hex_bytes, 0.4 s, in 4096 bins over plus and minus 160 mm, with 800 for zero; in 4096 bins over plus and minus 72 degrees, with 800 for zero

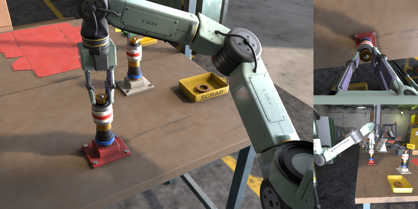R -137 480 707, 0 100 0, 93 0 36, 32. Camera 687, 1 58 81, 100 -2 0

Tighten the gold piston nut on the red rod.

8098048067FE8069CAFFF
